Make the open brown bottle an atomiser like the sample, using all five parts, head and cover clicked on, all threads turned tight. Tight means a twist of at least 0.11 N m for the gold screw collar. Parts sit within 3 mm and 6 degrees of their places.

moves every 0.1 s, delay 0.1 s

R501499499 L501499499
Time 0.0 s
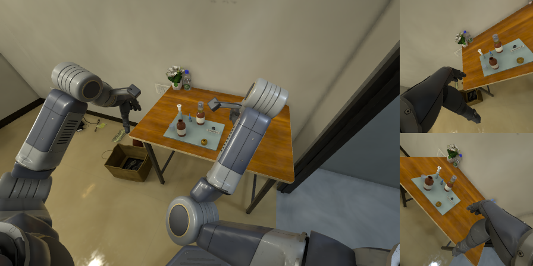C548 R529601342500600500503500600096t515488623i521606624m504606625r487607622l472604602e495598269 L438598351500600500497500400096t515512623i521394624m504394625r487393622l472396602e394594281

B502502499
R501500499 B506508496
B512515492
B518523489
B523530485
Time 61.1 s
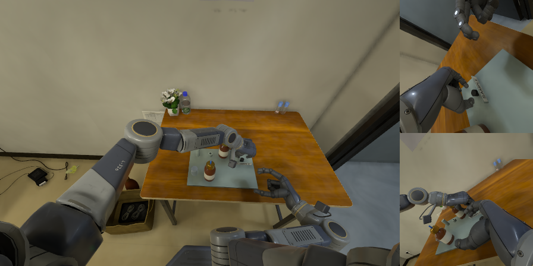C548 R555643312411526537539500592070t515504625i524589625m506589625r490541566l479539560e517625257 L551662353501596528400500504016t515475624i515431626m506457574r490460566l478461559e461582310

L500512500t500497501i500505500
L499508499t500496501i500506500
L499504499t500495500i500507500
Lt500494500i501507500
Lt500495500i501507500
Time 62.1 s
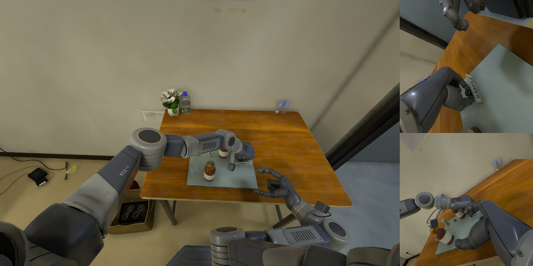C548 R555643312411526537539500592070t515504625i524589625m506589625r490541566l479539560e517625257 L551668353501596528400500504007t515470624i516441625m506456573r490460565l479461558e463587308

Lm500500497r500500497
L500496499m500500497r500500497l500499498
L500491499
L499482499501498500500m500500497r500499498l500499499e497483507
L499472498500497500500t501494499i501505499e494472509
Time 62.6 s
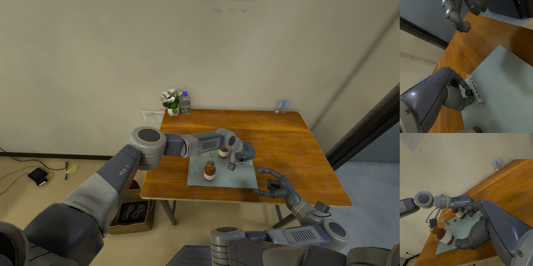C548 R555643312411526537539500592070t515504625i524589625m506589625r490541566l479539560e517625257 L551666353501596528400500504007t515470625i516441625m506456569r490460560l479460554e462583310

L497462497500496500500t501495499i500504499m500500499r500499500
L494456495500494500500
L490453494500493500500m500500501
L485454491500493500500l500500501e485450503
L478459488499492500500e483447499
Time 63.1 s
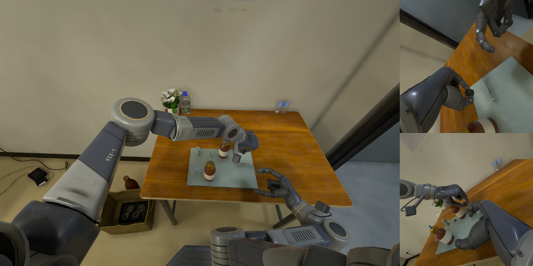C548 R555643312411526537539500592070t515504625i524589625m506589625r490541566l479539560e517625257 L549646352499596528400500495007t516470625i516440626m507456567r490459560l478460554e457565314

L471467484499492500500
L465477480500493500500t500494498i501506498e475460493
L459487477499493500500t500493498l501500499e466477494
L457495476499493500500m500500499r500500499e460491495
L458500476499494500500e457503496
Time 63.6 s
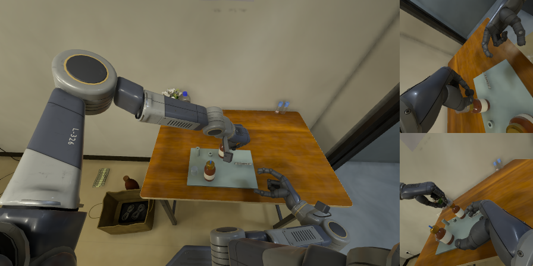C548 R555643312411526537539500592070t515504625i524589625m506589625r490541566l479539560e517625258 L532630343495596528402500481006t516469624i516440625m507456568r490459560l478460555e443540311

L461502478500494500500e460507495
L465503481500495500500
L474505485499496501500
L485506490500497501500
L493505495
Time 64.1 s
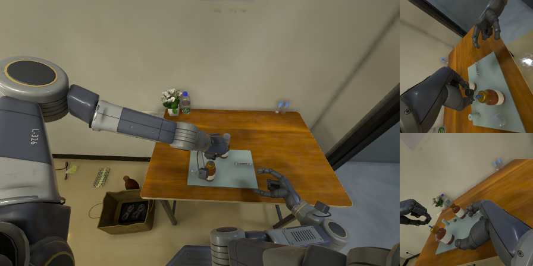C548 R556643312411526537539500592070t515504625i524589625m506589625r490541566l479539560e517625258 L511632332492596527405500470006t515469624i516440625m507456567r490459559l479460554e422544308

hold
hold
hold
L501501500499499501500
L502503500499499502500
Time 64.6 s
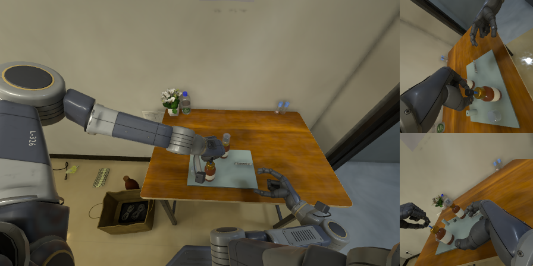C548 R555643312411526537539500592070t515504625i524589625m506589625r490541566l479539560e517625258 L510633331491596527405500469006t515469624i516440625m507456567r490459559l479460554e421544308

L502503500
L501503499
hold
Lt501495499i501505499
Lt500499500i500502500
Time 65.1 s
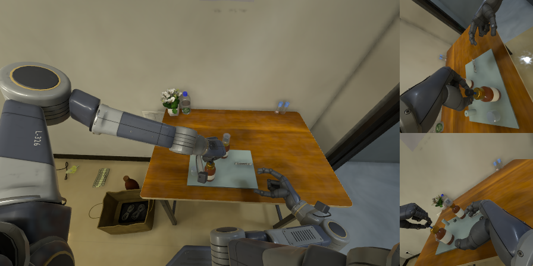C548 R555643312411526537539500592070t515504625i524589625m506589625r490541566l479539560e517625257 L510634331490596526405498469006t515469624i516440625m507456567r490459559l479460554e423545309

Lt500501500i500499500
Lt500502500i500498500
Lt500503500i500497500
Lt500504500i499496500
Lt500502500i499495500m500500502r500500502l500500501
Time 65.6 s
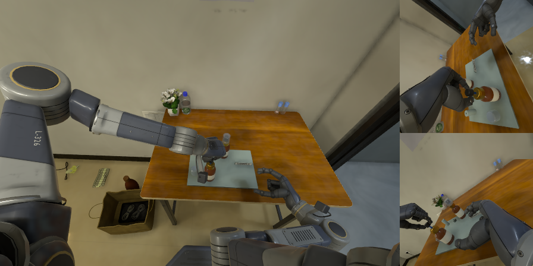C548 R555643312411526537539500592070t515504625i524589625m506589625r490541566l479539560e517625257 L510634331490596526405498469012t515473624i515436626m507456567r490459559l479460554e423545309

Lm500501503r500500503l500500503
Lm500502504r500500503
Lm500501504r499500503l500500502
L500499499t500502500i500498500l500500502
L500495499r500500502
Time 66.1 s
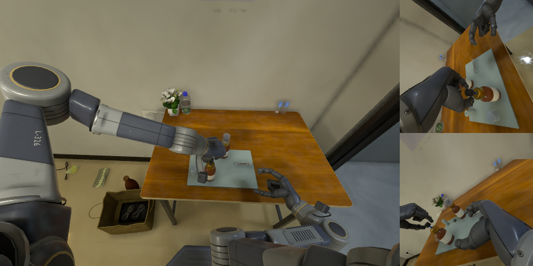C548 R555643312411526537539500592070t515504625i524589625m506589625r490541566l479539560e517625257 L510634331490596526405498469014t515474624i515432626m507458572r490459563l478460557e423545309

L500490499m499499502
L501483499500500499500r500500501l500501501e500484495
L503479499499501496500r500501501e497483493
L507482499498502489500e486499494
L512489499498502482500l501500501e477519497
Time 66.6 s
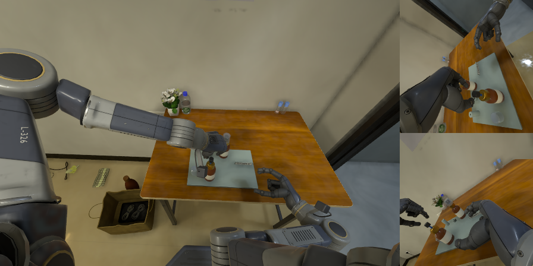C548 R555643312411526537539500592070t515504625i524589625m506589625r490541566l479539560e517625258 L512626332495597525405503470017t515476624i515431626m506457574r490459565l478461559e422539306

L514492500497502479500r500500501e475532498
L515493500497502478500e476538497
L515493500498502478500e478541495
L513493499498503480500e483537494
L510495499498502486500
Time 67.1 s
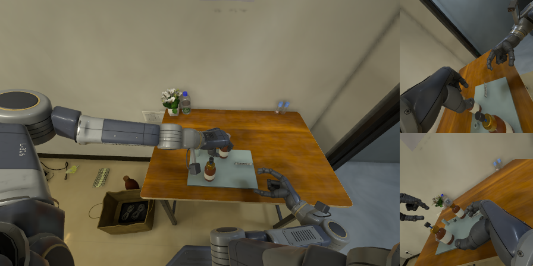C548 R556643312411526537539500592070t515504625i524589625m506589625r490541566l479539560e517625257 L521622331534592519412538473017t515476624i515431626m506457574r490460566l479461560e409555304

L506497499499501491500
L503498499
L501499499500500499500
hold
L500500499
Li500499500
Lt515494500i500493500m500500506r500500501
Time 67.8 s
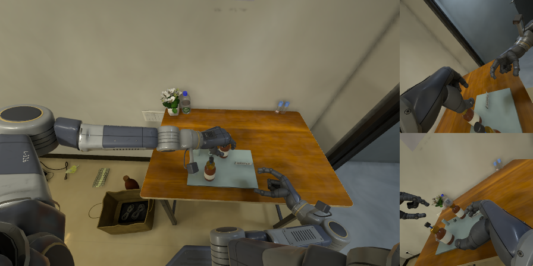C548 R556642312411526537539500592070t515504625i524589625m506589625r490541566l479539560e517625258 L524620332545588517417548473017t515476624i515430626m506457574r490460566l479461560e406563303

Lt539476493i501466496m499490531r500500516l500501504
Lt549457477i505442483m497447550r496474548l496494528
Lt534444462i508445477m498403527r493422545l487459543
Lt501443456i509464477m500405492r493403513l476427524
Lt486462471i507485487r497427482l485428495
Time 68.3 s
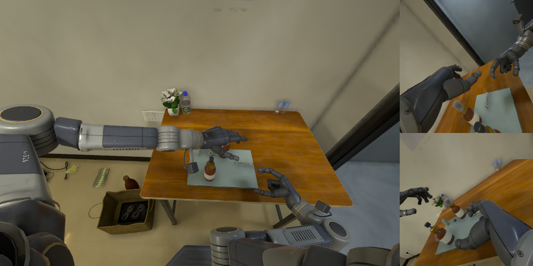C548 R556642312411526537539500592070t515504625i524589625m506589625r490541566l479539560e517625258 L524620332545588517416548473035t571424595i521368608m503380624r484407622l467439602e406563303

Lt489483487i504493492l497462485
Lt495494495m500496495r500490490l501489492
L500500499t498498499m500498498l502494495
L500505498t498499501i500499500m500499499l501495495
L501511498t501501501i500500501
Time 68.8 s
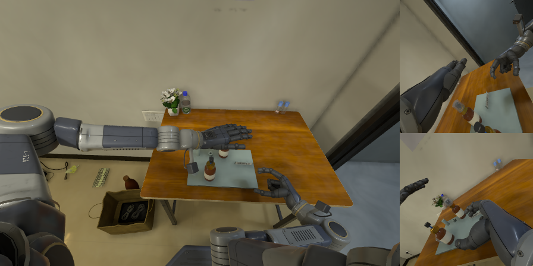C548 R556642312411526537539500592070t515504625i524589625m506589625r490541566l479539560e517625258 L524620332545588517416548473029t557396573i527357596m504346602r482355598l460379587e406563303

L501521499
L500531499
L500540499t498499500
L500544499i500500499
L500539498
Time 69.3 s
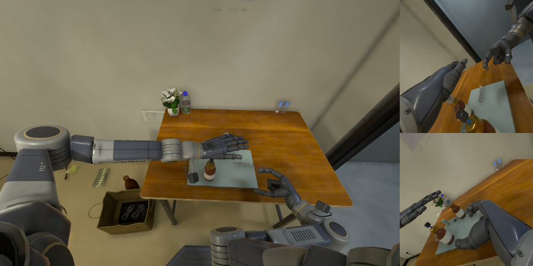C548 R556642312411526537539500592070t515504625i524589625m506589625r490541566l479539560e517625258 L524637332545588517416548473029t557396574i527357597m504347602r482355597l460377585e407577301

L500532498
L500522499t501501500i500499500
L500515499i500500501
L500511499t500500501i500500501
L500509499
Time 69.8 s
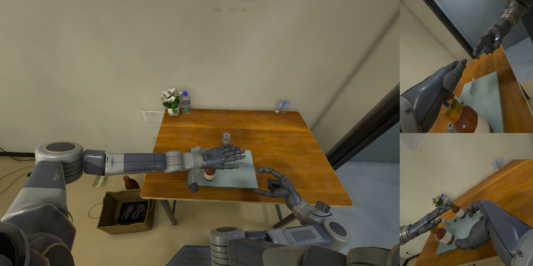C548 R556642312411526537539500592070t515504625i524589625m506589625r490541566l479539560e517625258 L524651331545588517416548473030t556397574i527357597m504347602r482355597l460377585e409589299

L499511500
L499513500i500500499
L500515499i500499499
L500514499i500500499
L500514499499500499500
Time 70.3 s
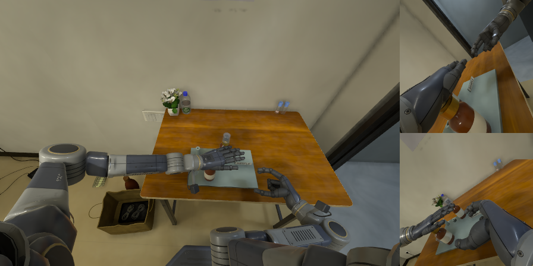C547 R556643313411526537539500592070t515504625i524589625m506589625r490541566l479539560e517625258 L524654332544588518416547474030t556396575i527356596m504347602r482355597l460377585e411591299

hold
hold
L500513499
L500510499
L500504499
L500495499
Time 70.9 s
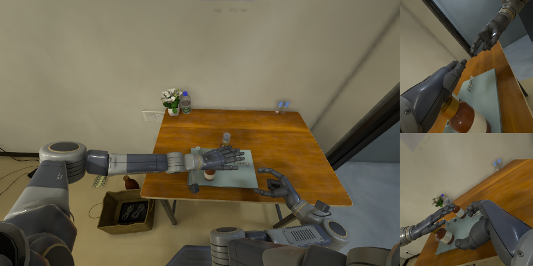C547 R556643313411526537539500592070t515504625i524589625m506589625r490541566l479539560e517625258 L524654332543589517415546474030t556396575i527357596m504347602r482355597l460377585e411589300

L501485499
L499471500500500498500
L495459500499499501500
L488456501497496505500
L478459503494493511500
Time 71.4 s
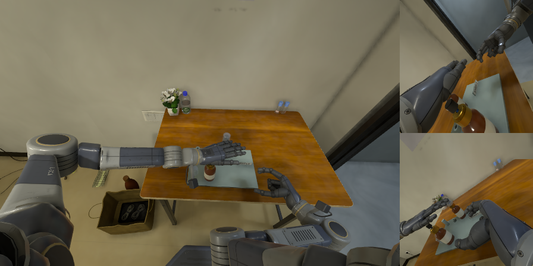C548 R556642312411526537539500592070t515504625i524589625m506589625r490541566l479539560e517625258 L523642332543589517416546472030t556396575i527357596m504347602r482355597l460377585e408581301

L472464505493492515500
L471472505492492516500e513416501
L475480504493492514500e513437495
L484487502496495509500
L492494500498497505500
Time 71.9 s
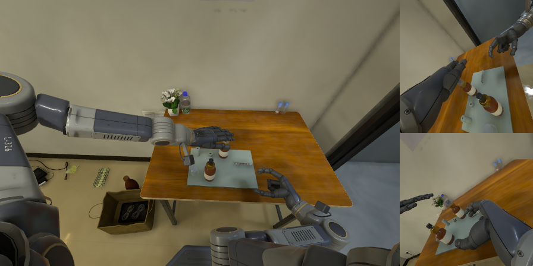C548 R555643312411526537539500592070t515504625i524589625m506589625r490541566l479539560e517625258 L508625334517598509413520455030t556396575i527357596m504347602r483355597l460377585e409543302

L497498499
hold
hold
L500499499t503502500i499501502m500501501
Lt519519511i496509511m499518514r500509508l500502502
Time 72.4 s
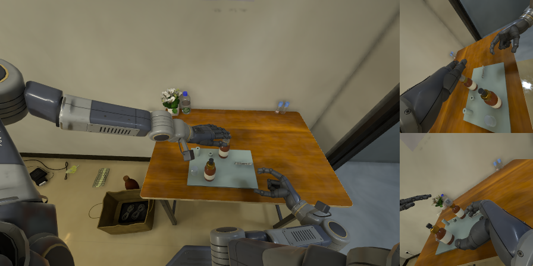C548 R556643312411526537539500592070t515504625i524589625m506589625r490541566l479539560e517625258 L505624335513599508413515453030t556396575i527357596m504347602r483355597l460377585e411538301

Lt521547529i492523520m499571521r502545523l502517513
Lt499575544i491532523m501600488r505588506l510559515
Lt455587538i493527516m503580458r507589461l517578484
Lt442570519m502534458r505552451l514557462
Lt460541503r502513469l511520463
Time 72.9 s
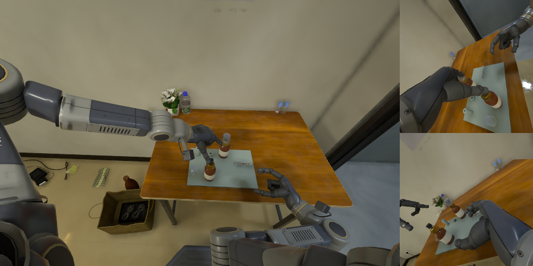C548 R556643312411526537539500592070t515504625i524589625m506589625r490541566l479539560e517625258 L505624335513599508413515453047t547486625i516392623m506454588r489457587l471454587e411537301

Lm500502493l505502484
Lt492505498m500500495r500500494l502500495
Ll501500498
Lr500500498
Lr500500499l500500499
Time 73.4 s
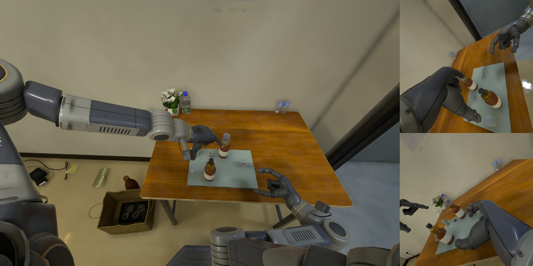C548 R556643312411526537539500592070t515504625i524589625m506589625r490541566l479539560e517625258 L505624335513599508413515453071t516512623i515395624m506456574r490460567l479461560e411537301

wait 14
L494501500t500487502i500514502e494508499
L488504501499499501500t500483502i500518502e487514497
L481514502498498503500t500485501i500515501
L477526503497498505500t500489500i500512500
L480539503497497505500t500489500i500511500
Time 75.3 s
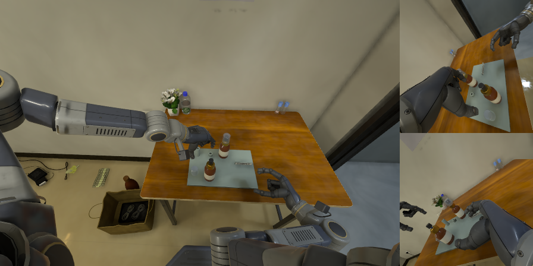C548 R556643312411526537539500592070t515504625i524589625m506589625r490541566l479539560e517625258 L500627336511599506414512451048t516496625i515412626m506456574r490460567l479461560e407542300

L487547502497497505500t500496500i500503500r500500499e506524510
L494546501497497505500t500494500i500504500m500500497r500500497l500500498
L497541500498498504500t500497500m500501500r500499500l500500501
L499529499499498502500m500500501l500500501
L500517499499499501500i500502500r500500501
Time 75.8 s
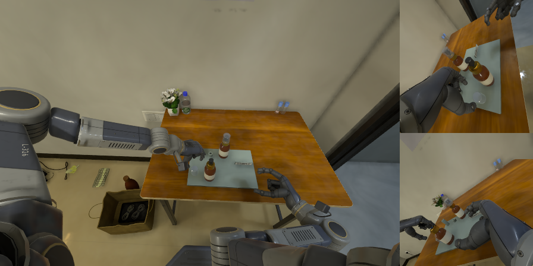C548 R555643312411526537539500592070t515504625i524589625m506589625r490541566l479539560e517625257 L493652337501600500416501446031t515485625i515422626m506457573r490460566l479461559e408558304

L500507499t500495499i500507499m500500498r500500498l500500498
Lt500498500i500502500m501500500r500500499l501500500
Li500498500m500500501r500500501
Lr500500501l500500501
hold
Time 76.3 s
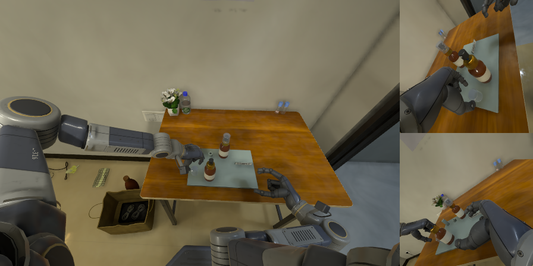C548 R556643312411526537539500592070t515504625i524589625m506589625r490541566l479539560e517625258 L493655337500600500416500446027t516483625i515425625m506456574r490460565l479461559e409560304

hold
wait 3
L500503499
L500506499501499501500
L500511499
L500514499
